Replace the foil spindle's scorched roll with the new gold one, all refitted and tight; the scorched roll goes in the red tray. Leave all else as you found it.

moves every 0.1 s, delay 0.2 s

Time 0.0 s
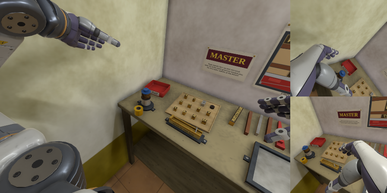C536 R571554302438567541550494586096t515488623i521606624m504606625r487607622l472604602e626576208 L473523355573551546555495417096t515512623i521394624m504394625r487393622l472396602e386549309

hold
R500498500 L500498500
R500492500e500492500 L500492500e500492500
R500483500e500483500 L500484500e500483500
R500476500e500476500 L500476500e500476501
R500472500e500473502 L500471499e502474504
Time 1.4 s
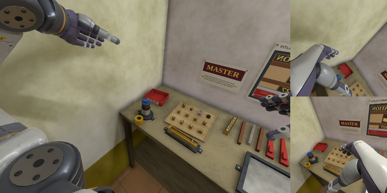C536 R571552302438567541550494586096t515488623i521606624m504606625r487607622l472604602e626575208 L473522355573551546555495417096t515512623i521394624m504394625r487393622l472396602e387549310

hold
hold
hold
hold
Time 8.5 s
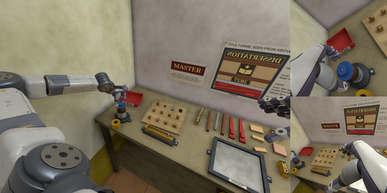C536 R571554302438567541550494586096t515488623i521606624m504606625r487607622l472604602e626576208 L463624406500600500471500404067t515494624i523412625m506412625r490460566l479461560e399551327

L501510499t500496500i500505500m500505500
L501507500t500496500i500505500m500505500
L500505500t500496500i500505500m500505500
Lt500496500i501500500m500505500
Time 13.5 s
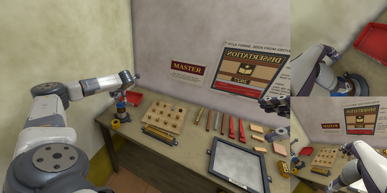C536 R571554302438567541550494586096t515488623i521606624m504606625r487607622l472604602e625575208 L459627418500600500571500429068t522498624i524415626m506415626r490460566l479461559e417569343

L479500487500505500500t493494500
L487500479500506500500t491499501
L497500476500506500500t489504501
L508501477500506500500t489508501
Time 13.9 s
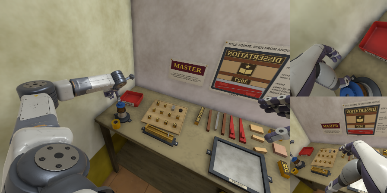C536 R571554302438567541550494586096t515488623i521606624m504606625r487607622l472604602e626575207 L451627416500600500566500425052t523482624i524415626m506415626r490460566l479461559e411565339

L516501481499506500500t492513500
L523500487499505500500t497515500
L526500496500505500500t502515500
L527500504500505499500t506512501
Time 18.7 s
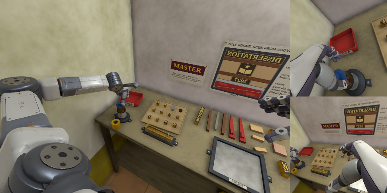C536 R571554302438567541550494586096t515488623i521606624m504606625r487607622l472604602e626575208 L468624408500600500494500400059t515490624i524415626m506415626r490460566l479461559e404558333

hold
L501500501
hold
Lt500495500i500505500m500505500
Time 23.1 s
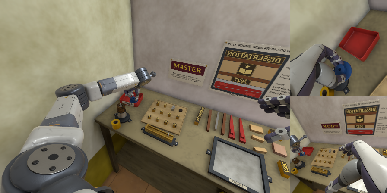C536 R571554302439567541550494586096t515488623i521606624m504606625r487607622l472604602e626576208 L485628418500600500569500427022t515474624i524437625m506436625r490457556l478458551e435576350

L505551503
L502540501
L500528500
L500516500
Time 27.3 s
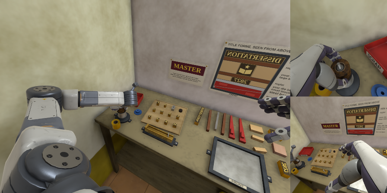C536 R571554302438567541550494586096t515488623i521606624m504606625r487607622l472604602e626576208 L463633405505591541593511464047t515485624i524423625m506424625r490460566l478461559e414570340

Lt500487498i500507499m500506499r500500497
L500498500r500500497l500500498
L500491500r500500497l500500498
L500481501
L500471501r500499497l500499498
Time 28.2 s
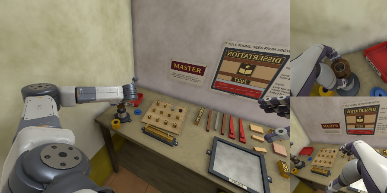C536 R571554302438567541550494586096t515488623i521606624m504606625r487607622l472604602e626576208 L463623405505591540593511464045t514484624i524423625m506424625r490459558l478459553e412567339

L507495536500504500500
L510509548500506500500
L511518554501506500500i499507499r499499499
L511524554501507500500
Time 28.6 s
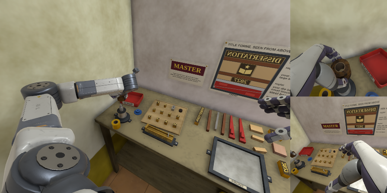C536 R571554302438567541550494586096t515488623i521606624m504606625r487607622l472604602e626576208 L465615413507591540591510461045t515484624i524423625m506424625r490458557l478458551e414567341

L511528553501507500500
L510531550501507500500
L510535547501506500500
L508535538501505500500
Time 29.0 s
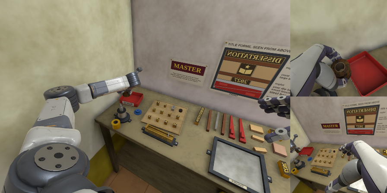C536 R571554302439567541550494586096t515488623i521606624m504606625r487607622l472604602e626576208 L470623434511591539587510452045t515484624i524423625m506424625r490458556l478458551e426575346

L505532523501504500500
L502523511
L501512503501501500500
hold
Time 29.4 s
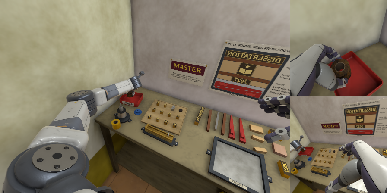C536 R571554302439567541550494586096t515488623i521606624m504606625r487607622l472604602e625576207 L473636449513591538584510446045t515484624i524423625m506424625r490458556l478458551e440582349

hold
hold
L499508500
L498516500
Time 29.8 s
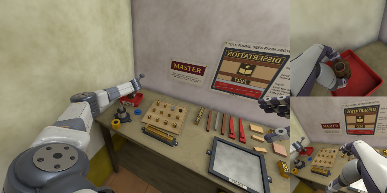C536 R571554302438567541550494586096t515488623i521606624m504606625r487607622l472604602e626576208 L473639450514591539583511445045t515484624i524423625m506424625r490458556l478458551e441583350

L499522500
L500520501
L500516500
L500511500
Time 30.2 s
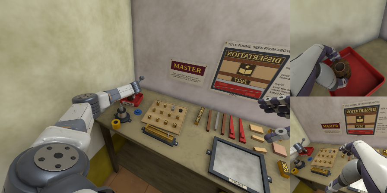C536 R571554302438567541550494586096t515488623i521606624m504606625r487607622l472604602e626576208 L473645450514591539583511445045t515484624i524423625m506424625r490458556l478458551e443585350

L500506500
hold
hold
hold
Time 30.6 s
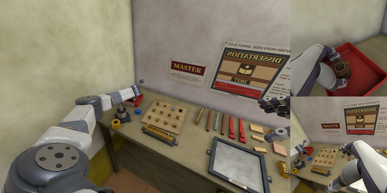C536 R571554302438567541550494586096t515488623i521606624m504606625r487607622l472604602e626576208 L473649450514591539583511445045t515484624i524423625m506424625r490458556l478458551e445587349

L500500500t500493500i499504500m500503500
L500498500t499500500i500501500m500501500
L500497500t500502500i500498500m500498500
L500494500t500504500i500496500m500496500
L500484500t500508500i500490500m500489500r500501502l500501501
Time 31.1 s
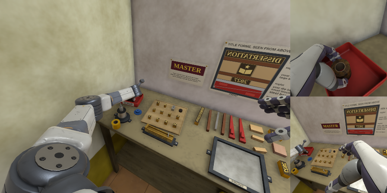C536 R571554302438567541550494586096t515488623i521606624m504606625r487607622l472604602e626576208 L473649450514591539583511445047t515486624i524423625m506424625r490458556l478458551e445587349

L499473497t500507500i500492500m500491500r501503503l501502505
L496467486499498500500t500504500r500501506l500501503
L493468472499497500500r500501504l501501505
L489474458499496500500r500500503l501501504
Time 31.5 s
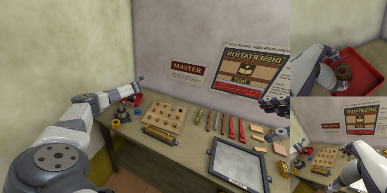C536 R571554302438567541550494586096t515488623i521606624m504606625r487607622l472604602e626576208 L473642449514591539583511446064t515493624i524414625m506414625r490460559l478460554e442585349

L487481449499495500500r500500502
L486487445499495500500r500500502l500501502
L486493443499495500500r500500502l500500502
L485498442498495501500r500500502
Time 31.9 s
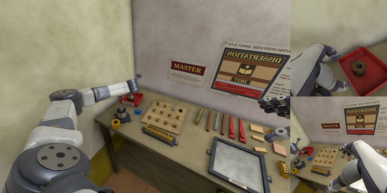C536 R571554302438567541550494586096t515488623i521606624m504606625r487607622l472604602e626576208 L468631430511591539587510452065t515493624i524413625m506413625r490460563l479461558e423576345

L485501442498495501500r500500502
L485505443498495500500
L486509444499495500500
L487516447499495500500
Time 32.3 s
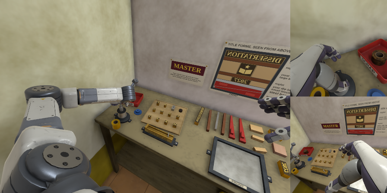C536 R571554302438567541550494586096t515488623i521606624m504606625r487607622l472604602e626576208 L462630409508592539590511457065t515493624i524413625m506413625r490460566l479461560e413570340

L488522452498496500500
L492525468498497500500
L496524484499498500500
L499517495
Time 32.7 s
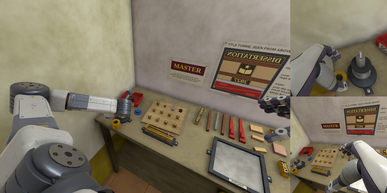C536 R571554302438567541550494586096t515488623i521606624m504606625r487607622l472604602e626576208 L457637389506592538592510462065t515493624i524413625m506413625r490460566l479461560e407564336

hold
hold
hold
L500507499t500495500i500505500m500505500
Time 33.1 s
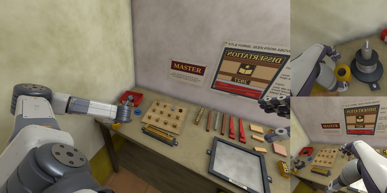C536 R571554302438567541550494586096t515488623i521606624m504606625r487607622l472604602e626576207 L456642387505592538592510463065t515493624i524413625m506413625r490460566l479461560e407566336

L500515500
L500518500i500505500m500505500
L500516500t500496500i500505500m500505500
L499512499t500496500i500505500m500505500
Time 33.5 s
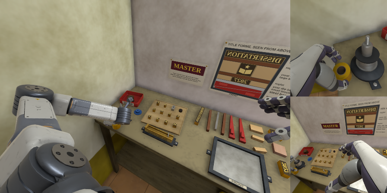C536 R571554302438567541550494586096t515488623i521606624m504606625r487607622l472604602e626576208 L456646387505592538592510463057t515489624i524418625m506418625r490460566l479461560e408567336

L500509499t500496500i500505500m500505500
L500505500t500496500i500505500m500505500
Lt499501500i499500500m500502500
Lt500496500i499502500l500500499
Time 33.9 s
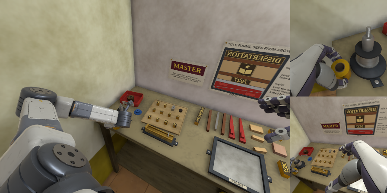C536 R571554302438567541550494586096t515488623i521606624m504606625r487607622l472604602e626576208 L456650387505592538592510463048t516486625i524422625m506423625r490460566l479461560e409570337

Lt500490499i499504500m500503499r500500498l500500497
Lt500486498i500506499m500505498r500500497l501500497
Lr500500497
L500499500t500486498i500508499m500507499r500500497l501499498
L500495500r500500497l500500498
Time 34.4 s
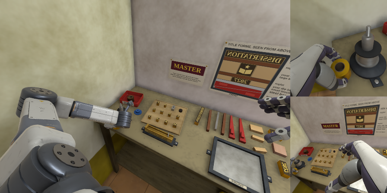C536 R571554302438567541550494586096t515488623i521606624m504606625r487607622l472604602e626576208 L456651387505592538592510463046t515484624i524423625m506424625r490460564l479461557e409570337

L500484501i499508499r500500497l500500498
L500471501t501487498r500500497l500500498
L499457503
L496448506m500507498r500499497l500499498
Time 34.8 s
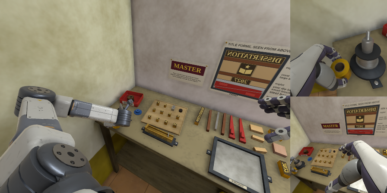C536 R571554302438567541550494586096t515488623i521606624m504606625r487607622l472604602e626576207 L456647387505592538592510463046t515484624i524423625m506424625r490460560l479460555e409569336

L494445512
L493446518
L497452526t502486498r499499499l500499499
L503460533
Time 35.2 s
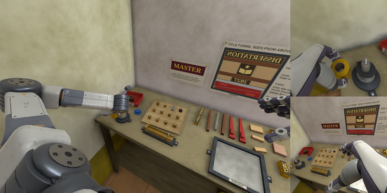C536 R571554302438567541550494586096t515488623i521606624m504606625r487607622l472604602e626576208 L454626390505592538592510463046t515485624i524424625m506425625r490460557l479459552e404559334

L516477532
L525494528r500498499l500500499
L524509517
L516515509
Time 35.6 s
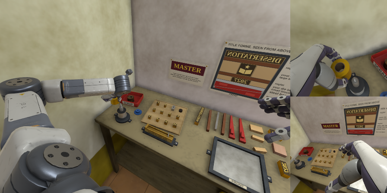C536 R571554302439567541550494586096t515488623i521606624m504606625r487607622l472604602e626576208 L458613402505593537592510463046t516485624i524424625m506425625r490459557l478458552e405559335

L507513502
hold
hold
hold
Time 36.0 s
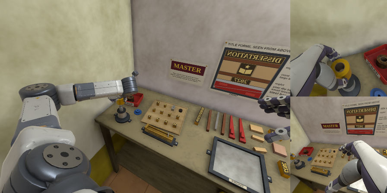C536 R571554302438567541550494586096t515488623i521606624m504606625r487607622l472604602e626576208 L463617405505592538592510463046t516485624i524424625m506425625r490457556l478458551e412567339

L500509500
L499517499
L499521499
L499521500e503501502
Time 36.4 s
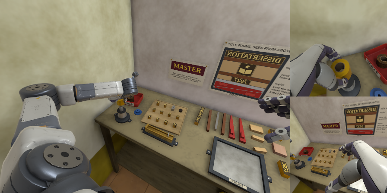C536 R571554302438567541550494586096t515488623i521606624m504606625r487607622l472604602e626576208 L463620405505592538592510463046t516485624i524424625m506425625r490457556l478458551e412568339

L499522500e504504502
L499522500e504505502
L500519499
L500513500
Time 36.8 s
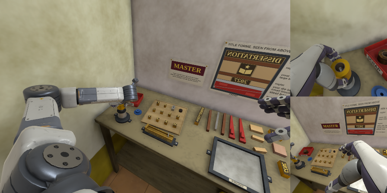C536 R571554302438567541550494586096t515488623i521606624m504606625r487607622l472604602e626576208 L463629405505592538592510463046t516485624i524424625m506425625r490457556l478458551e413569340

L500508500
hold
hold
hold
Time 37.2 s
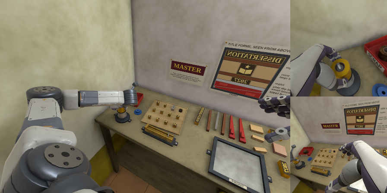C536 R571554302438567541550494586096t515488623i521606624m504606625r487607622l472604602e626576208 L463633405505592538592510463046t516485624i524424625m506425625r490457556l478458551e414571340

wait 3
L500500500t500492499i500504499m500504499
L500498500t500499500i500501500m500501500
L500496500t500502500i500498500m500498500
L500493501t500503500i500496500m500496500
L500485500t500507500i500492500m500491500r500501501l500501501
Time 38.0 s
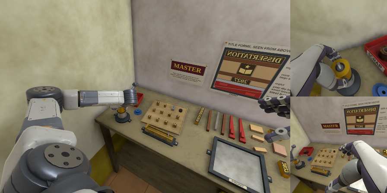C536 R571554302438567541550494586096t515488623i521606624m504606625r487607622l472604602e626576208 L463633405505592538592510463047t516486624i524423625m506424625r490457556l478458551e414570340

L502478501499501501500i500492500m500491500r500501502
L509479506496504501500t499504500i500495500m500494500r500502506l501502505
L517486511492508502500t499500500m500498500r500501504l501501504
L527497517490511504500r500502504
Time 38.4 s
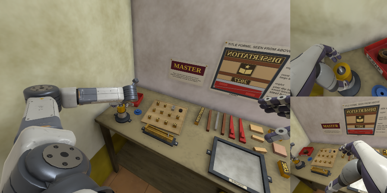C536 R571554302438567541550494586096t515488623i521606624m504606625r487607622l472604602e626576208 L463626405505593537592510462062t516492624i524415625m506415625r490458557l478459552e413569340

L534505521488514505500r500502503l500500502
L537513523487515505500r500501503
L536516522487515504500l500500502
L533521520488514504500r500500502
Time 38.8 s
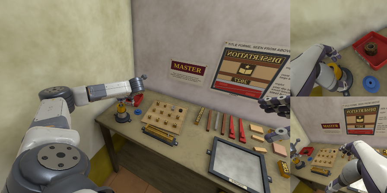C536 R571554302439567541550494586096t515488623i521606624m504606625r487607622l472604602e626576208 L475626412505598521584508446063t515492624i524414625m506414625r490461563l478461556e421573344

L529525517489513504500r500499502l501500502
L519526512491511503500
L509523506494507502500
L502514502l500500501
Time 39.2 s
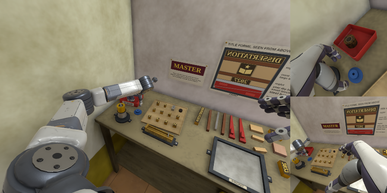C536 R571554302439567541550494586096t515488623i521606624m504606625r487607622l472604602e626576208 L487635419501600504572502430063t515492624i524414625m506414625r490460566l479461558e436580349

hold
hold
hold
hold
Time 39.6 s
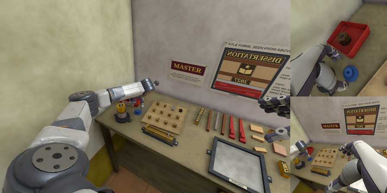C536 R571554302438567541550494586096t515488623i521606624m504606625r487607622l472604602e626576208 L489640419500600500569500427063t515492624i524414625m506414625r490460566l479461559e440582350

L500506500t500495500i500505500m500505500
L500512500
L500515499t500495500i500505500m500505500
L500514499t500496500i500505500m500505500
L500513500t500496500i500505500m500505500
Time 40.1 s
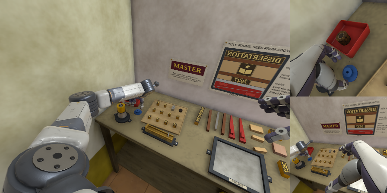C536 R571554302438567541550494586096t515488623i521606624m504606625r487607622l472604602e626576208 L489642419500600500569500428056t515489624i524418625m506418625r490460566l479461560e441583350

L500513500t500496500i500505500m500505500
L500512500t500496500i500505500m500505500
L500511499t500496500i500505500m500505500
L500509500t500496500i500505500m500505500
